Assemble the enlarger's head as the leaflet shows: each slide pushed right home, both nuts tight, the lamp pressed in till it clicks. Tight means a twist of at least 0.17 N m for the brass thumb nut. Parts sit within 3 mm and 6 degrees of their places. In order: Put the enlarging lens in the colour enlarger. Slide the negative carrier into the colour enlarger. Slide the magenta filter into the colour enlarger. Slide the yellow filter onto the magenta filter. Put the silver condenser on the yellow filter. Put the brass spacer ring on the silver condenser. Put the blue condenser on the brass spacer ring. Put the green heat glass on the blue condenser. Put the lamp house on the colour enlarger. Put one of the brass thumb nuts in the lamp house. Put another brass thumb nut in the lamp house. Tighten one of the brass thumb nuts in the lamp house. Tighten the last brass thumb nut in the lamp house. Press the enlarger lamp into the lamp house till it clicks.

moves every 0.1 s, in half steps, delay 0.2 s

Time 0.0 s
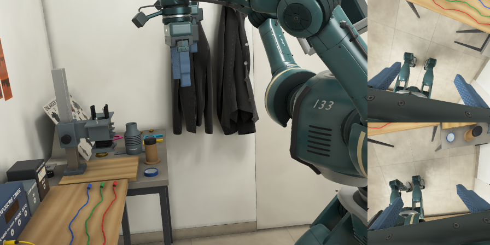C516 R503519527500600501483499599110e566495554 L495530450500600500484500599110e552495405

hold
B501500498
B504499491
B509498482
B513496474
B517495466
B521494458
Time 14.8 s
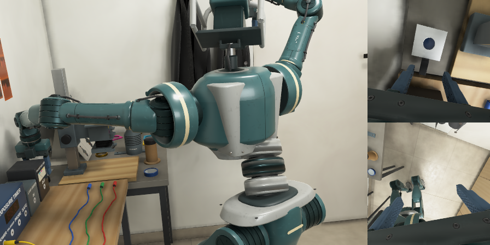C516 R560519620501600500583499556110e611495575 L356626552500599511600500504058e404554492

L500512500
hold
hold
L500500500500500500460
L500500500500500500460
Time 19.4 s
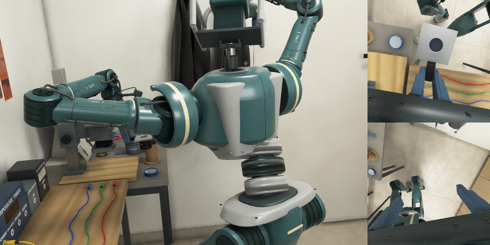C516 R560519620501600500583499556110e611495575 L448590533522598498489500401015e408540465

L531484501499536497500
L527486503499538497500
L524488504500536500500
L515492503500520500500
hold
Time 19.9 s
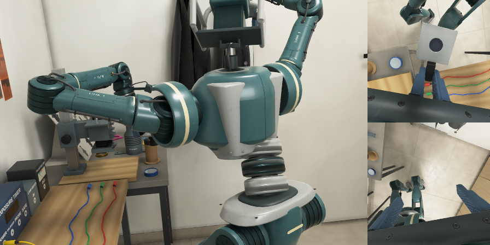C516 R560519620501600500583499556110e611495575 L456586534521597490458500409015e408535475

hold
hold
L509494504498518499500
L517490507498534499500
L518490509500538500500
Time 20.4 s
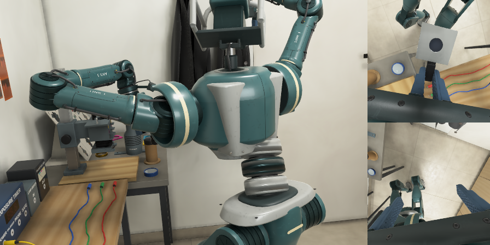C516 R560519620501600500583499556110e611495575 L458585534520597488448500415015e408534477

L518490509501538498500e507480533
L515492510501538498500
L512492510500536500500
L511494512500536500500
L509496515500538500500
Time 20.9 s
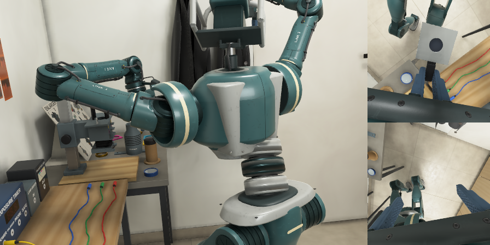C516 R560519620501600500583499556110e611495575 L462583537514597482421500439015e409529487

L505496515500538500500
L505498515500538500500
L503500517500538500500
L502500518500538500500
L500502519503536499500
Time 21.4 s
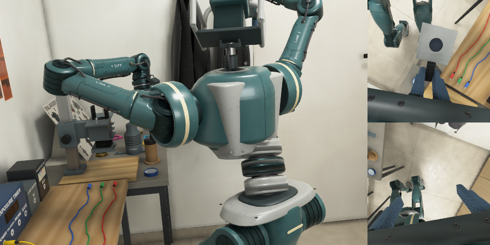C516 R560519620501600500583499556110e611495575 L464582541507597478405500468015e411528497

L497502519503536499500e507498522
L497504519500538500500e508498524
L496506521500538500500e507504526
L495508523503538499500e505506522
L493508524503536499500
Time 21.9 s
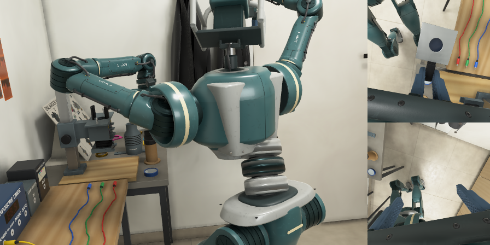C516 R560519620501600500583499556110e611495575 L463583547498598478400500508015e413529504

L493510524502536501500
L492512523503538499500
L491512525501538498500
L491514525501538498500
L490516527503538499500
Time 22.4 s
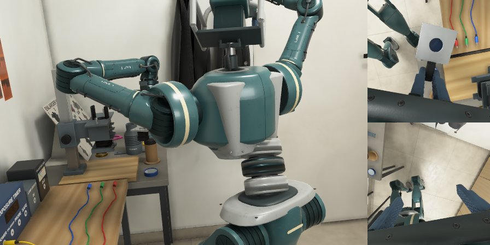C516 R560519620501600500583499556110e611495575 L461586554492598482410500543015e414532510

L490518527503538499500
L490520527501536498500
L490522527501536498500
L488524526504538498500e498512503
L487524527504538498500
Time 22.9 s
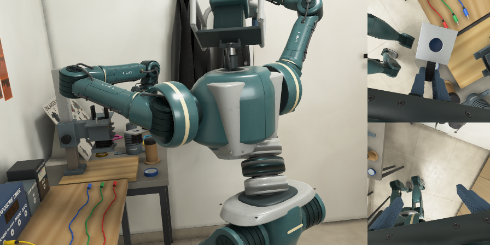C516 R560519620501600500583499556110e611495575 L458591560488598487429501570015e414537513

L488526528502536497500
L491528528502536497500
L490530527501538498500
L490532527502538497500
L491536528502538497500
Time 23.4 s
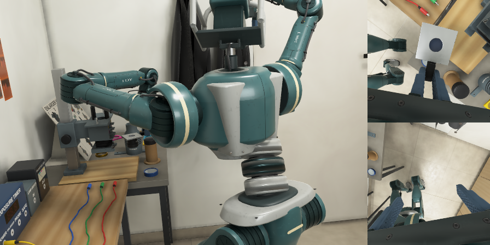C516 R560519620501600500583499556110e611495575 L455599568487599494458500591015e413542515

L491536525502536497500
L493530522499530497500
L495522516501522498500
L497512508501512498500
L499502502
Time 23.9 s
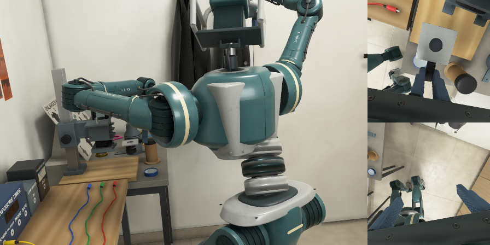C516 R560519620501600500583499556110e611495575 L453608575489599499492500600015e413547517

hold
hold
hold
L492502509
L482506519501500503500
L475510527
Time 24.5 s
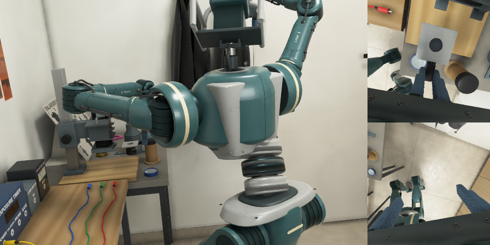C516 R560519620501600500583499556110e611495575 L452609576490599499493500600015e413548517

L472510527
L473508523
L476506518501500503500
L480506508
L484506502
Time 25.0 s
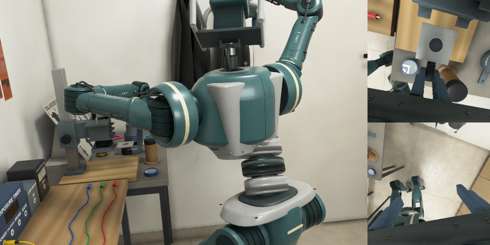C516 R560519620501600500583499556110e611495575 L445611582489599499493500600015e413550519

L487506498e497496493
L489510498
L488508497
L485506497
L482504498
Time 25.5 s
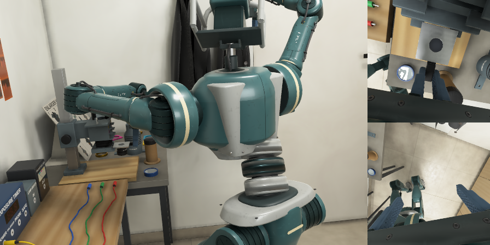C516 R560519620500600500583500556110e611496575 L441613583487599499493500600015e413549518

L475502498
L469502499500496507500
L466502501499496516500
L465500503500496529500
L465500503500494540500
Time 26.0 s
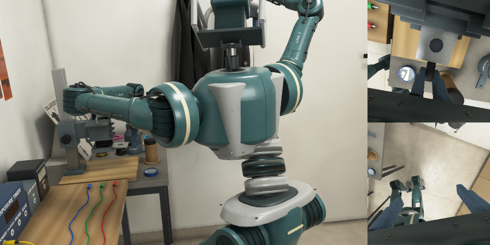C516 R561519620500600500583500556110e611496575 L441613582488599499495500600015e413549517

L468498501500494543500
L468496498500494540500
L458496499499494531500
L447494496500494519500
L430492497
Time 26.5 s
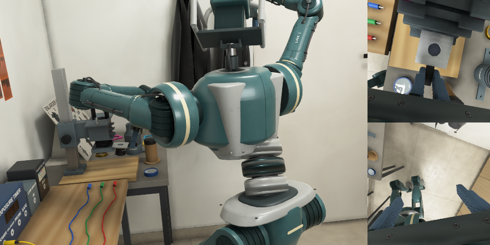C516 R560519621500600500583500556110e611496575 L438613582460592498496500600015e417546524

L416492497
L496504499500500500500
L506508499
hold
hold
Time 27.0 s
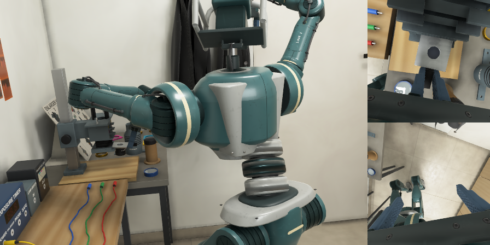C516 R559519620501600500582499557110e611495575 L437613582461592499498500600016e416547523

hold
L503498499499498494500
L508494498501496488500
L516490498501496484500
L517486499500496481500
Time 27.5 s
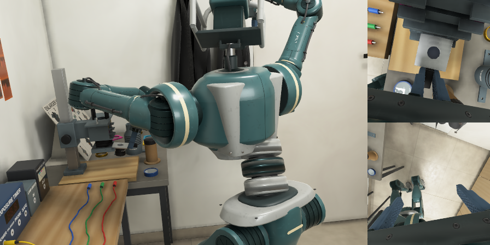C516 R560519620501600500583499557110e611496575 L438613582465594499497500600016e416547522

L513486499501494484500
L510488499501496488500
L507494500
hold
L500500500500500500500
